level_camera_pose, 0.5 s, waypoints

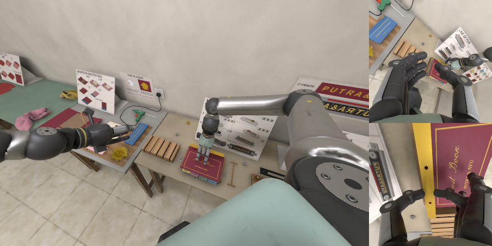R 119 655 407, 0 100 0, -37 0 -93, 15, tips 0 -20 130, 23 81 144, 0 13 130, -23 72 149. L -227 395 332, 43 60 67, 84 -55 -5, 16, tips 0 18 144, 23 -16 147, 0 -16 147, -23 -16 146. Base. Head -26 46. Camera 756, 0 72 69, 100 0 0
R530664352500600500463500407015t500500500i500500500m500500500r500500500 L443599333543560567584445495016t500500500i500500500m500500500r500500500 B500500500 E500500

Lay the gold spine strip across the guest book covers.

R531666352500600500463500407000t500509496i500502499m500489494r500505497 L443599333543560567584445495017t500501500m500499500 E501500
